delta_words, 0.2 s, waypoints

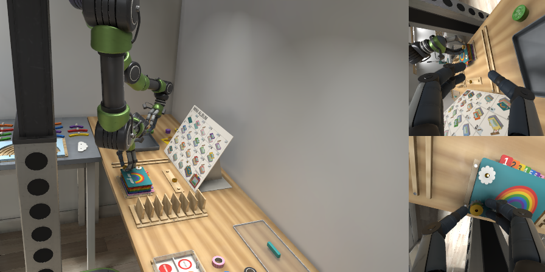R -257 759 1356, 1 100 -1, 73 -2 -69, 31, tips 0 -25 146, 12 23 146, -12 23 146. L -198 680 1654, -20 50 -84, 4 86 51, 40, tips 0 29 146, 12 -28 147, -12 -28 147. Base. Camera 1629, 5 39 92, 99 -12 0

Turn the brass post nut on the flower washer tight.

R left 1 away 1 ccw 30 tipleft 1 open 1t500500499i500500500m500500500 L away 1 open 1t500499500i500501500m500501500
